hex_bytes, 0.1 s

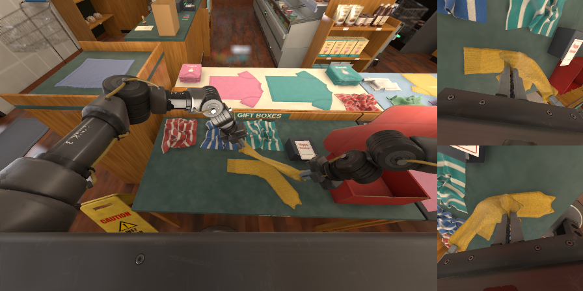R 350 560 249, -17 94 29, 49 34 -80, 4. L 110 562 406, 49 87 -3, 87 -49 -4, 3. Base. Head 0 54. Camera 1502, 0 81 58, 100 0 0

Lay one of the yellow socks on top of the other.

80A805801800800800F4F805808803800800800F59800800800800800
